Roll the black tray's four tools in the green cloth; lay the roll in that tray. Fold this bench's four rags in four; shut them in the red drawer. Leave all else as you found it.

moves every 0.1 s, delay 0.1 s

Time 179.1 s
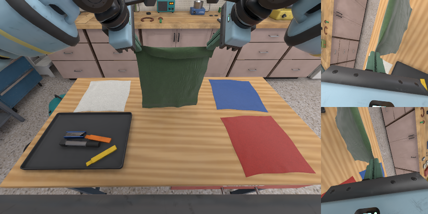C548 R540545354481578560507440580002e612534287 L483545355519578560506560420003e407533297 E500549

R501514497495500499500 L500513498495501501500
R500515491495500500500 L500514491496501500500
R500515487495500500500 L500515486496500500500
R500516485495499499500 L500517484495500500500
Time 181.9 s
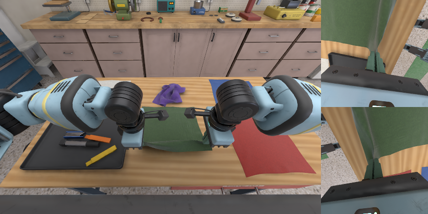C548 R540606296498600503501497600002e617558282 L483606297502600504500504400003e406561295 E500549

R500519482497500498500 L500519481497500502500
R500517484 L500517483
R500515486 L500514486
R500514486 L500514487
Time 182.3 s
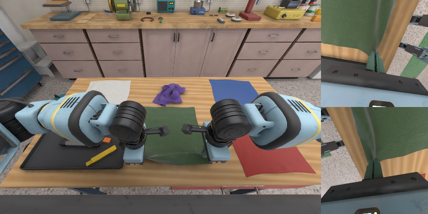C548 R540615287500600500501500600002e617562281 L483615288500600500500500400003e407566294 E500549

R500513487 L500513487
R500513489 L500512488
R500511490 L500510490
R500508492e500502499 L500508492
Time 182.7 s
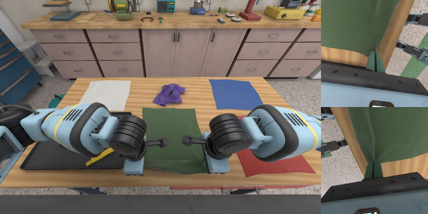C548 R540620283500600500501500600002e617566280 L483620284500600500499500400003e407570293 E500549

R500506495 L500506495
L499503497
hold
hold
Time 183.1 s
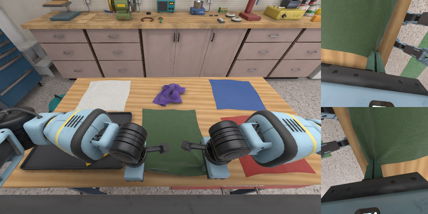C548 R540621281500600500501500600002e617566280 L483622282500600500500500400003e407571293 E500549

hold
hold
R500502499500500500510 L500500500500500500505
R500502499500500500504 L500501500
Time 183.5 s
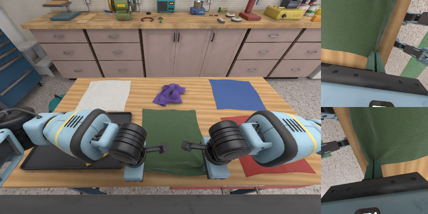C548 R540621281500600500501500600007e617566280 L483622282500600500500500400006e407571293 E500549

R500502499 L501501499500500500508
R500501499 L501501497
R500501498500500500512 L500501496500500500509
R500501497 L500501496
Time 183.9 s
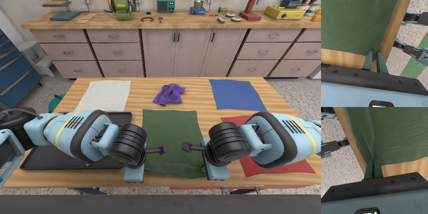C548 R540622280500600500501500600015e617566280 L483622281500600500499500400023e407571292 E500549

R500500497500500500510 L500500497500500500508
R500500498 L500500497
R500500498500500500508 L500500497500500500509
R500500498 L500499497
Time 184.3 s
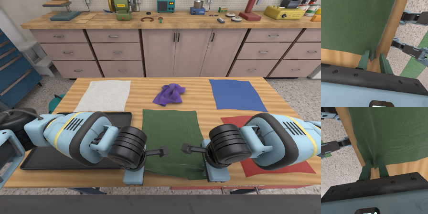C548 R540622279500600500501500600029e617567280 L483622279500600500499500400040e407572292 E500549

R500498498 L500497497
R501494500 L499493499
R501489501 L497489501
R501483503 L493482504e493485502
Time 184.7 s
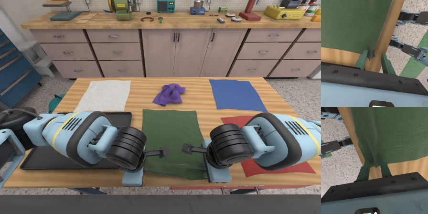C548 R540620279500600500501500600029e618565280 L482619279500600501499501400040e407570293 E500549

R501477505 L489477506
R502477507 L486477508
R503481507500500500503 L484482509
R504486507 L480488512
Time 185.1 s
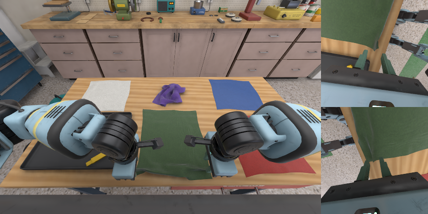C548 R541610282500600500501500600029e618560281 L476610283500600500499500400040e401563292 E500549

R505490507500500500504 L475492514
R506493508 L468495516
R507494508499500500507 L462496518500500500497
R509495508 L456496521
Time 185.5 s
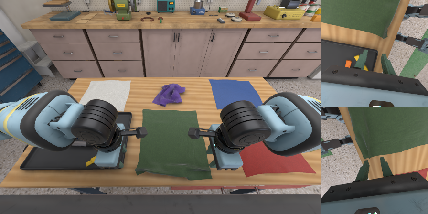C548 R544607285500600500501500600036e621558279 L464608289500600500499500400037e387559284 E500549

R509496507500500500500 L453497523
R510496507 L451497523
R510496508500500500504 L452498522500500501500
R510497507 L454498522
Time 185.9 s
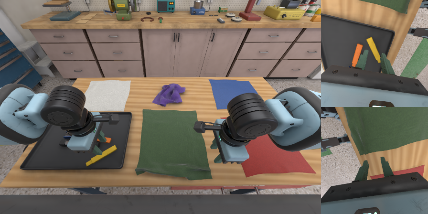C548 R548605289500600500501500600040e624556276 L441606300500600500499500400037e372555269 E500549

R509498506 L457499521e481490474
R509499506 L462500519e486491479
R508500505 L468500517
R507500504 L472503515
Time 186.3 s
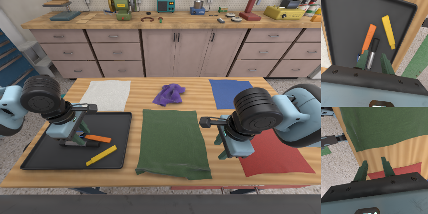C548 R551605291500600500501500600040e627555273 L426606307500600500499500400037e365552260 E500549

R507500504 L475506514
R507500504 L476508513
R507500503 L477510513
R506500503 L479511512
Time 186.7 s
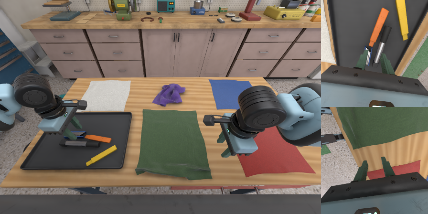C548 R554605292500600500501500600040e629555271 L416609313500600500499500400037e363552256 E500549

R505500502 L483511509
R505500502 L488509507
L491507505
hold
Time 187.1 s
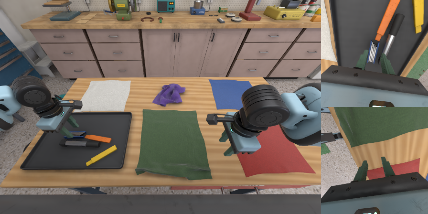C548 R556605293500600500501500600040e630554270 L410613316500600500499500400037e363553255 E500549

R500500500 L498501501
hold
hold
hold
L500502500
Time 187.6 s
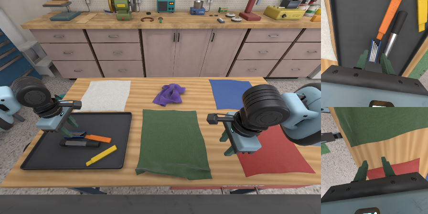C548 R556605293500600500501500600040e630554270 L409614316500600500499500400037e363553255 E500549

L499504500500499500497
L499506500500498500500
L499506500
L499506500500499500500
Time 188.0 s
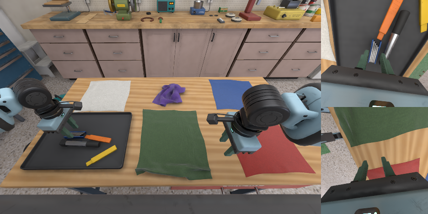C548 R556605293500600500501500600040e630554270 L409616316500600500501500400034e363554255 E500549

L499505501
L500505500
L500506500
L500506500
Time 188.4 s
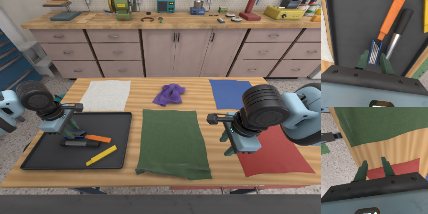C548 R556605293500600500501500600040e630554270 L409618316500600500502500400034e363555255 E500549

L500506500
L500506500
L500506500
L500505500
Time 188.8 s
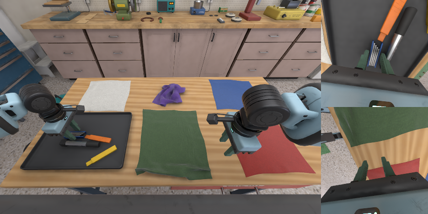C548 R556605293500600500501500600040e630554270 L409621316500600500502500400034e363556255 E500549

L500503500
hold
hold
L500500500500500500466
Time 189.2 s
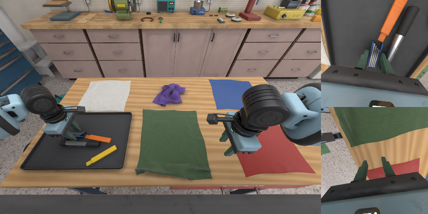C548 R556605293500600500501500600040e630554270 L409621316500600500502500400034e363556255 E500549

hold
hold
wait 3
L500496500
L500491500
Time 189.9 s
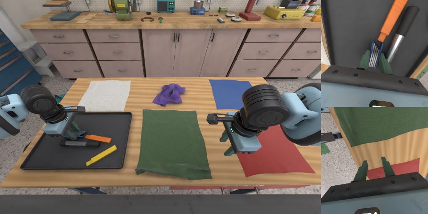C548 R556605293500600500501500600040e630554270 L409621316500600500502500400027e363556255 E500549

L500487500
L500485500
L500484500
L500485500
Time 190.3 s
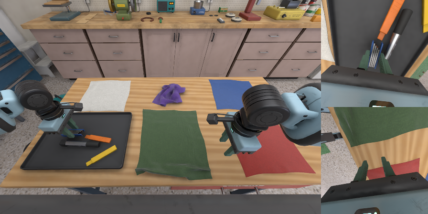C548 R556605293500600500501500600040e630554270 L409614316500600500502500400027e363554255 E500549

L502489499
L505491499
L514493498e502496506
L524494497
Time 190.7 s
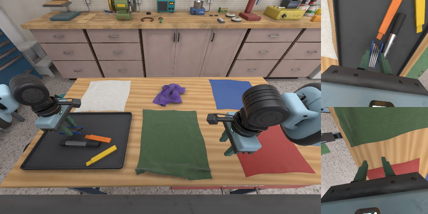C548 R556605293500600500501500600040e630554270 L413610316500600500502500400027e363553256 E500549

L535494496500501500500
L543494495
L549494494
L552495494500501500500
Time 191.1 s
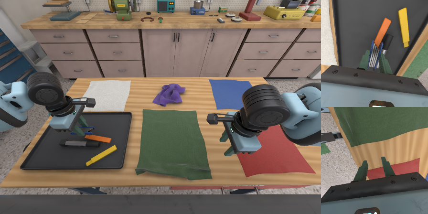C548 R556605293500600500501500600040e630554270 L429608314500600500501500400027e369554266 E500549

L554496494e527504535
L555497494e530503535
L552498494e532503533
L549499494500501499500
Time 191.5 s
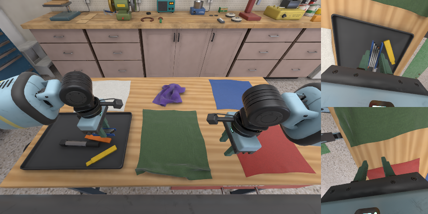C548 R556605293500600500501500600040e630554270 L452607311499600500500500400027e382556281 E500549

L547500494
L547501494
L548502494
L549503494
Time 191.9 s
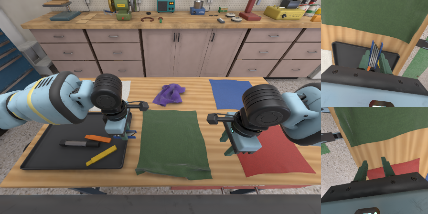C548 R556605293500600500501500600040e630554270 L473607308500600500499500400027e398559292 E500549

L550504494
L549505494e546503517
L547506494e544502514
L543506495
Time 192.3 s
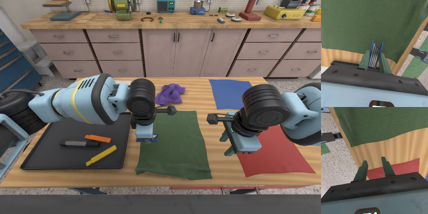C548 R556605293500600500501500600040e630554270 L496610306500600500499500400027e418561299 E500549

L537507495
L532507497
R500500500 L525508498
L518510498
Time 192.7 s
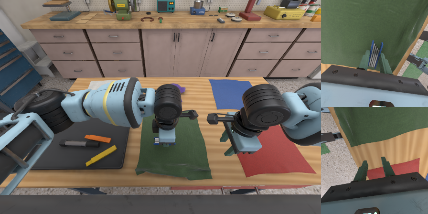C548 R556605293500600500501500600040e630554270 L508613304500600500499500400027e431563301 E500549

L513513499
L511516499
L507514499
L504511500
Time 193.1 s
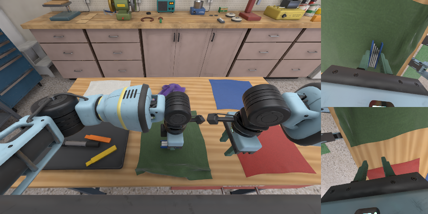C548 R556605293500600500501500600040e630554269 L513619304500600500499500400027e436566300 E500549

L501507500
L500505500
L500503500
hold
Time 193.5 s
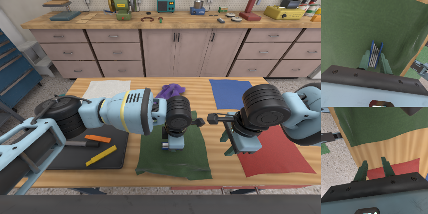C548 R556605293500600500501500600040e630554269 L513622304500600500499500400027e436568300 E500549

hold
hold
L500500500500500500512
hold
hold
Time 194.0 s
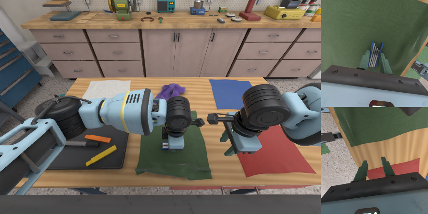C548 R556605293500600500501500600040e630554269 L513622304500600500499500400039e436568300 E500549

hold
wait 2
L500494500
L500488500
L499484500
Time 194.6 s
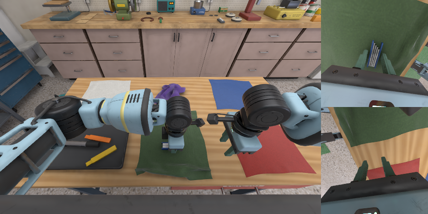C548 R556605293500600500501500600040e630554269 L513619304500600501499501400039e436567300 E500549

L498483500
L498483501
L496487500500499500500
L487490498499497500500e488492501
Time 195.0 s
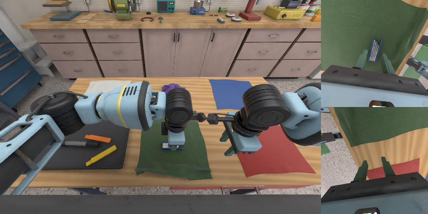C548 R556605293500600500501500600040e630554270 L513613304500600500499500400039e435563301 E500549

L477492497499495500500
L465494496500492500500
L455495494500489500500
L449495493500488500500
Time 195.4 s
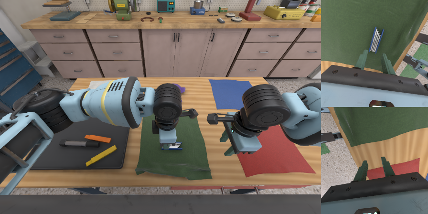C548 R556605293500600500501500600040e630554269 L501610303500600500509500400039e421562300 E500549

L446496493500487501500
L448497494499487501500
L452498494499488500500
L459499494500489500500
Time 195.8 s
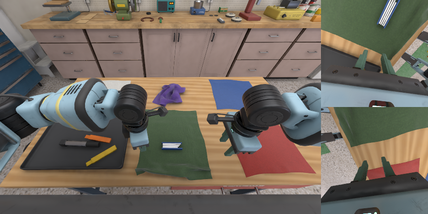C548 R556605293500600500501500600040e630554269 L479608300500600500528500404039e400562292 E500549

L465501495500491501500e467495481
L469502496499492501500e471495482
L470503497499492500500e473498480
L472505496500492500500e474499479
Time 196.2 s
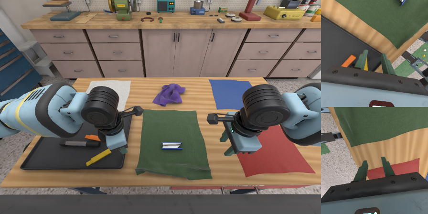C548 R556605293500600500501500600040e630554270 L464609298500600500541500409039e386561283 E500549

L472505497500492500500
L474505497500492500500
L476505497500493500500
L479505497500494500500
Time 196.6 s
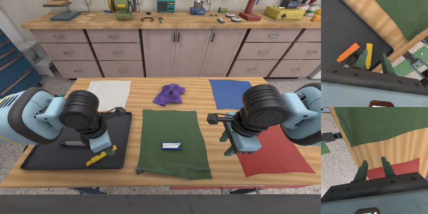C548 R556605293500600500501500600040e630554270 L452611297501600500551500414039e377560274 E500549

L483505498500495501500
L488504499500496501500
L491504499500497500500
hold
